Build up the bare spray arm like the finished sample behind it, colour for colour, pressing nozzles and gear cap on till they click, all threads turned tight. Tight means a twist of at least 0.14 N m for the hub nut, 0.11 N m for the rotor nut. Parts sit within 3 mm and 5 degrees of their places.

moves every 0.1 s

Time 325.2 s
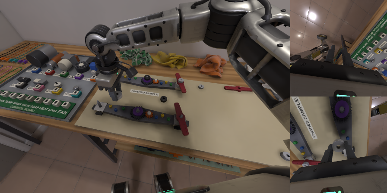C549 R469587323500600500480500402036e539518314 L384567276500600500493500600024e372530207 E490549

R457500491
R465501493
R475502495
R485502497
R492502499500500500500
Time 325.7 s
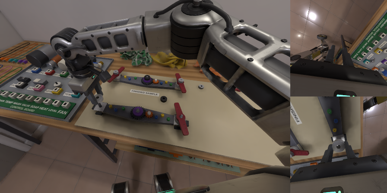C549 R453587320500600500480500402036e523521309 L384567276500600500493500600024e372530207 E490549

hold
hold
hold
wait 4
R499502500
R499504501
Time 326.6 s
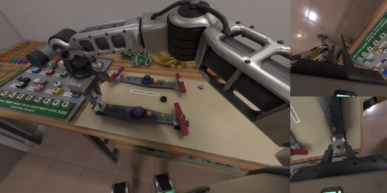C549 R452588320500600500480500402036e522522308 L384567276500600500493500600024e372530207 E490549

R499507501
R500509500
R500513500
R500517500
R500518500
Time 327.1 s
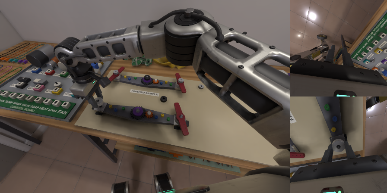C549 R451594320500600500480500402036e521525308 L384567276500600500493500600024e372530207 E490549

R500517500
R500512500
R500507500
R500503500
hold
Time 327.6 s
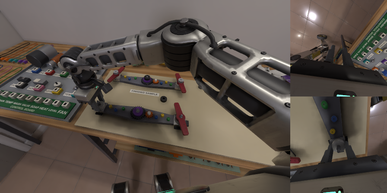C549 R451599320500600500480500402036e521528308 L383567276500600500493500600024e372530207 E490549

hold
R500501500500500500514
hold
R500501500
hold
R501496500
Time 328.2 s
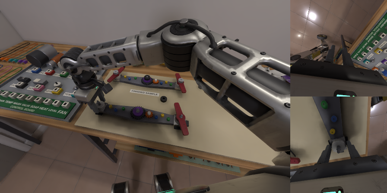C549 R451599320500600500480500402050e520528308 L384567276500600500493500600024e372530207 E490549

R502490500
R510483502
R525478505
R540480507500499500500
R550487509e549481513
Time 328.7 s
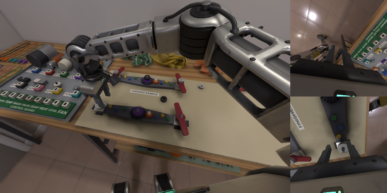C549 R461591322500600501481501402050e531522312 L384567276500600500493500600024e372530207 E490549

R555494510499499500500
R556498510
R557500510
R557500510500499499500
R557500510
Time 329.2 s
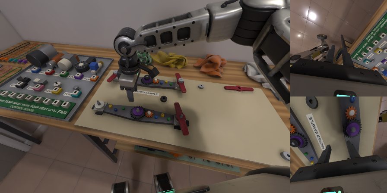C549 R491589327500600500482500402050e560517315 L384567276500600500493500600024e372530207 E490549

R556500510500499500500
R556500510500499500500
R557500510
R557500510500499499500e544499482
R556501510
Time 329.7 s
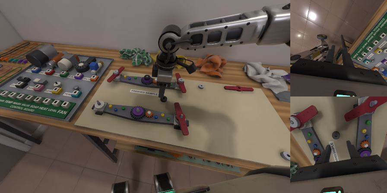C549 R521589332500600501484500401050e587517308 L384567276500600500493500600024e372530207 E490549

R556500510499499500500
R557501510499499500500
R557500510500499499500
R556500510
R556500510500499499500e528505473
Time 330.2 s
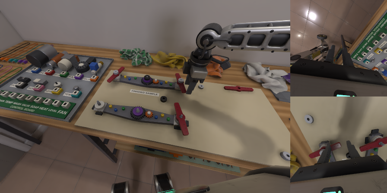C549 R551589338500600500486500401050e607520294 L384567276500600500493500600024e372530207 E490549

R556500510500499500500e524504474
R557500510e520504476
R557500510
R556500510500499499500
R556500510
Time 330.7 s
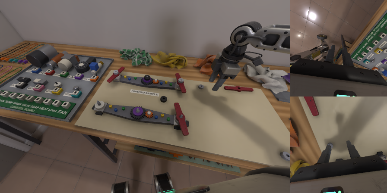C549 R581589343500600500487500401050e617523281 L384567276500600500493500600024e372530207 E490549

R556500510500499500500
R557500510500499500500
R555501510
R552502509500499499500
R546504508
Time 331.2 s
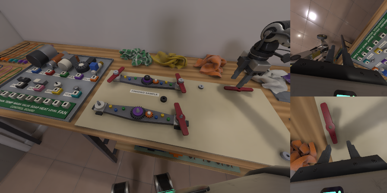C549 R611590348499600500489500401050e620526277 L384567276500600500493500600024e372530207 E490549

R536508507
R523511505501499499500e497499504
R511512502
R504507501
R501504500
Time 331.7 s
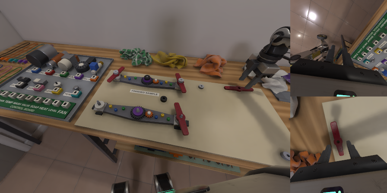C549 R622594350500600500490500401050e619526279 L384567276500600500493500600024e372530207 E490549

hold
hold
hold
hold
R499505501
R498511501
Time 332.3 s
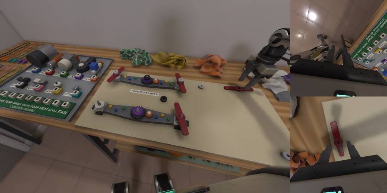C549 R622596350500600500490500401050e619526279 L384567276500600500493500600024e372530207 E490549

R498518501
R499520501
R500516500
R500510500
hold
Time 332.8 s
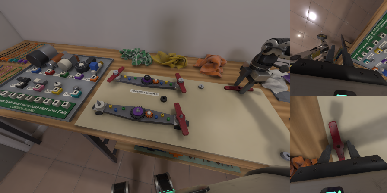C549 R621604350500600500490500401050e618528281 L384567276500600500493500600024e372530207 E490549

hold
R500500500
R500500500500500500460
R500500500500500500460
R500500500500500500460
R500500500500500500490
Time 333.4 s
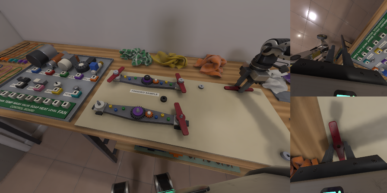C549 R621604350500600500490500401033e618528281 L384567276500600500493500600024e372530207 E490549

R500497500500500500490
R500491500500499500490
R496480499500498500500
R489469498500495500500
R477466497500492500500
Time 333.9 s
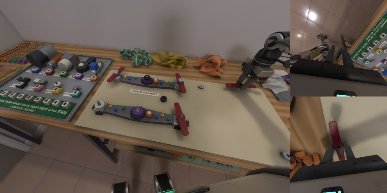C549 R619596350500600500493501400033e619526279 L383567276500600500493500600024e372530207 E490549

R464470494499490500500
R454479491499489500500
R449488491500489501500
R446496490500490501500e497493504
R445499490500490501500
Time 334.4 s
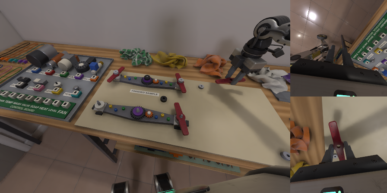C549 R596586346500600500512500401033e619524278 L384567276500600500493500600024e372530207 E490549

R445499490500489500500
R446500490499489500500
R446500491499489501500
R446500491500489501500
R446500490500490500500
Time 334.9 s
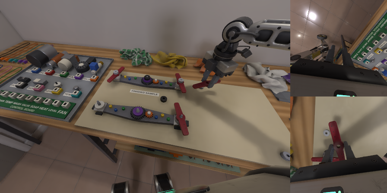C549 R567586341500600500532500405033e613521287 L384567276500600500493500600024e372530207 E490549

R446500490500490500500e478492524
R446500490500489501500e474491525
R446500490500489501500e473492524
R446500491500490500500e469494525
R446500490500490500500e465495525
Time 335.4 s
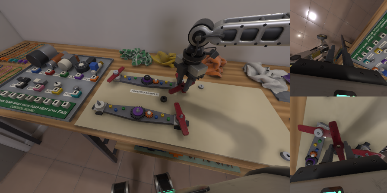C549 R538586335500600500550500413033e599517300 L384567276500600500493500600024e372530207 E490549

R446500490500489501500e463496523
R446500490500489501500
R446500491500489500500
R446500491500489500500
R446499490500490500500
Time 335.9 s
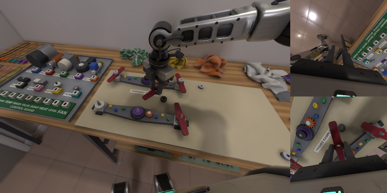C549 R509586330500600500566500425033e577516311 L384567276500600500493500600024e372530207 E490549

R447499490500490501500
R446500490500489501500e451499507
R446500491500489500500
R446500491500489500500
R447500490500490501500
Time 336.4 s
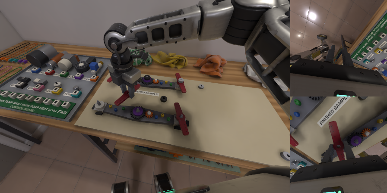C549 R480586325501600500579499439033e550517315 L384567276500600500493500600024e372530207 E490549

R448500491501490501500
R451500491501490501500
R457500492500491500500
R465501494500493500500
R475502496500495501500
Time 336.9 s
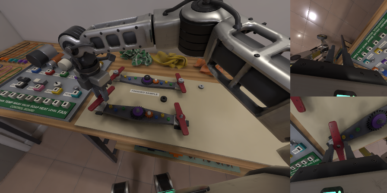C549 R456587321501600500588499453033e526521310 L384567276500600500493500600024e372530207 E490549

R485503497
R492502499
hold
hold
hold
R500500500
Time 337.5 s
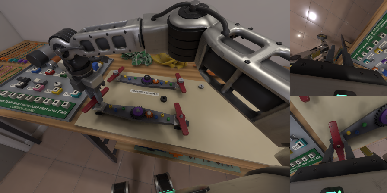C549 R452587320500600500589500455033e522522308 L384567276500600500493500600024e372530207 E490549

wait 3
R500502500
R500504500500501500500
R500506500
R500507500
R500509500
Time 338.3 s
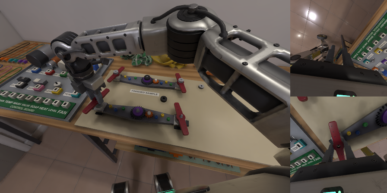C549 R452590320500600500589500454033e522523308 L384567276500600500493500600024e372530207 E490549

R500511500
R500512500
R500511500
R500508500
R500505500
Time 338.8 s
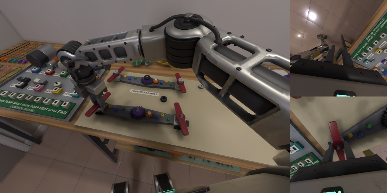C549 R451595320500600500589500454033e522526308 L384567276500600500493500600024e372530207 E490549

hold
hold
R500501500500500500511
hold
hold
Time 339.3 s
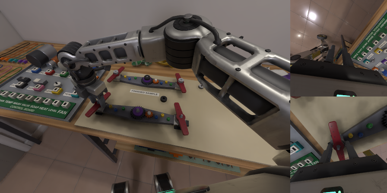C549 R451596320500600500589500454044e522527308 L384567276500600500493500600024e372530207 E490549

hold
R501497500
R502490500
R509484502500497500500
R522480504500492500500
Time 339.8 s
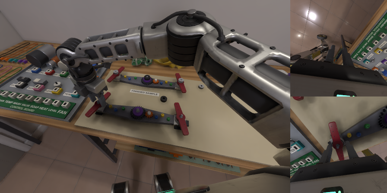C549 R453592320500600500590500456044e524525309 L384567276500600500493500600024e372530207 E490549

R537481507500487500504
R549487509500483499500
R555494510500480499500
R557498510500480500500e555494508
R557499510500480500500e555493503
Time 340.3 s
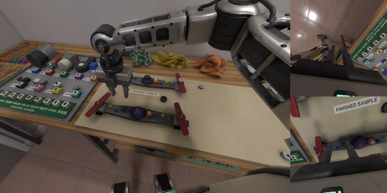C549 R478586325499600501599501485047e549519315 L384567276500600500493500600024e372530207 E490549

R557500510499480499500
R556501510499480499500
R556500510500481500500
R555502509500481500500
R553504509500481499500
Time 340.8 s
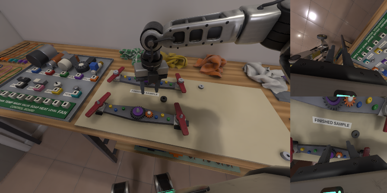C549 R508587330499600500598501521048e577519312 L383567276500600500493500600024e372530207 E490549

R544510508500484499500
R531516506500487499500
R518518503500490499500
R508515501
R502510500500499500500
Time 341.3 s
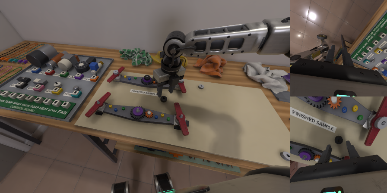C549 R523594332500600500591500542048e589523308 L384567276500600500493500600024e372530207 E490549

hold
hold
hold
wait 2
R499505501
R499511502e496501502
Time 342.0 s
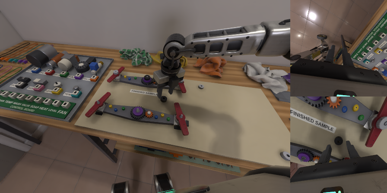C549 R523595333500600500591500541048e588524308 L384567276500600500493500600024e372530207 E490549

R500517502
R500519501
R499516500
R500510500
R500505500
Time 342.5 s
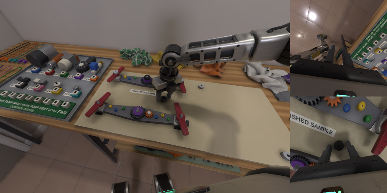C549 R522603333500600500591500541048e587527309 L384567276500600500493500600024e372530207 E490549

hold
hold
R500500500500499500460
R500500500500499500460
R500500500500500500467
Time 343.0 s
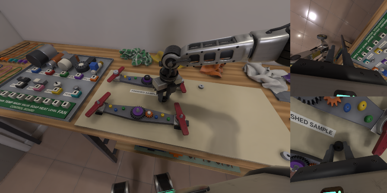C549 R522604333500600500591500542029e587527309 L384567276500600500493500600024e372530207 E490549

hold
R500499500
R500494500
R499487499500499500500
R495479496500494500500
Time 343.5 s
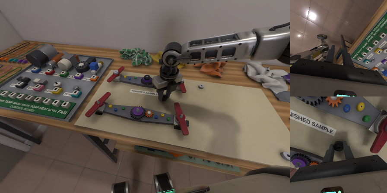C549 R522600333500600500590500543029e587526309 L384567276500600500493500600024e372530207 E490549

R489474492500489500500
R480476486500485500500
R473480481499483500500
R468487477499482500500
R467492475500482500500
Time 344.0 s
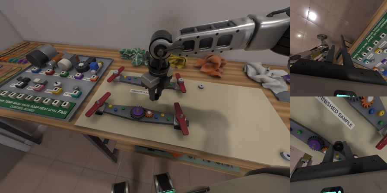C549 R509590324500600500574500567029e581521311 L384567276500600500493500600024e372530207 E490549

R466497475500482500500e470496509
R467499476500482500500e469497508
R472501480500485500500e473498506
R478501483500489500500
R485500489500493501500
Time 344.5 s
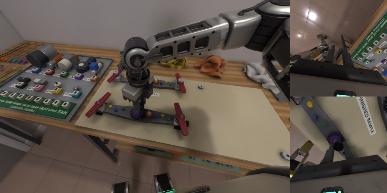C549 R495590313501600500553500585029e566520315 L384567276500600500493500600024e372530207 E490549

R491500493
R496500497
hold
hold
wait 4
R500502501
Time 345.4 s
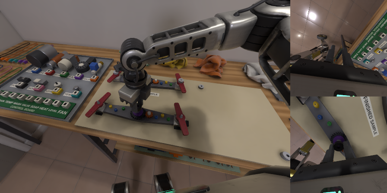C549 R493590311500600500552500585029e564520315 L384567276500600500493500600024e372530207 E490549

R499504501
R499506501
R500506500
R500507500
R500507500
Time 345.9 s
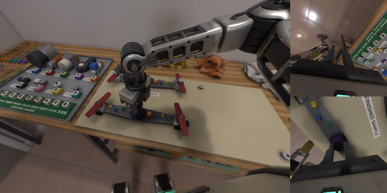C549 R493593312500600500552500585029e564522315 L384567276500600500493500600024e372530207 E490549

R500506500
R500504500
hold
hold
R500501500500523500505
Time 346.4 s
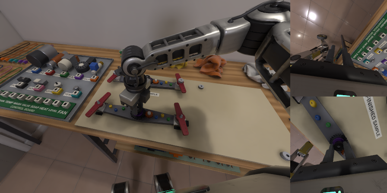C549 R493594312500600500552500585029e563523315 L384567276500600500493500600024e372530207 E490549

R500501500500546500500
R500501500500556500500
R500501500499557500500e500498500
R500501500499557500500
R500501500500557500500
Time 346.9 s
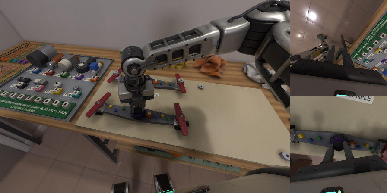C549 R493595312500600500600500508030e563522315 L384568276500600500493500600024e372530207 E490549

R500501500500557500500
R500501500500557500500e498495499
R500501500500557500500
R500501500500557500500
R500501500500557500500
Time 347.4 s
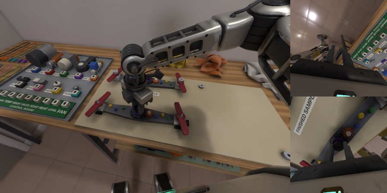C549 R493594312500600500557500418030e563520315 L384566276500600500493500600024e372530207 E490549

R500501500500557500500
R500501500500556500500
R500501500500556500500
R500501500500557500500
R500501500500557500500e499496500
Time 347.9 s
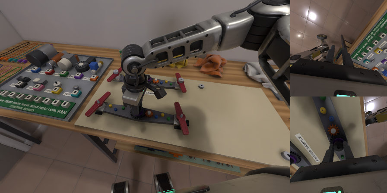C549 R493594312500600500459500409030e563519315 L384566276500600500493500600024e372530207 E490549

R500501500500557500500
R500501500500557500500
R500501500500557500500
R500501500500557500500e498494499
R500501500500557500500
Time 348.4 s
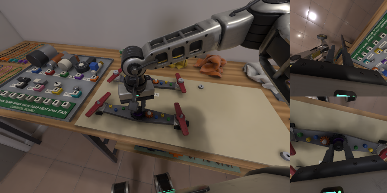C549 R493594312500600500401500489030e562518315 L383567276500600500493500600024e372530207 E490549

R500501500500557500500
R500501500500557500500
R500501500500557500500
R500501500500557500500
R500501500500553500510
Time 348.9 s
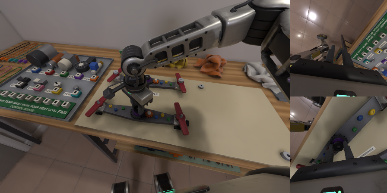C549 R493594312500600500440500580030e561516315 L384567276500600500493500600024e372530207 E490549

R500501500500533500508
R500501500500513500500
hold
R500500500500496500500
R500499500500477500500e500498500
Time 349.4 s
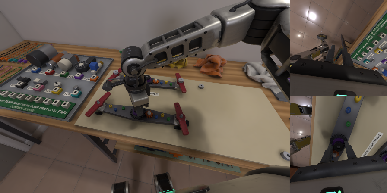C549 R493595312500600500465500594038e561516315 L384567276500600500493500600024e372530207 E490549

R500499500500458500500
R500500500500449500500
R500501500500447500500
R500500500500446500500
R500500500500446500500
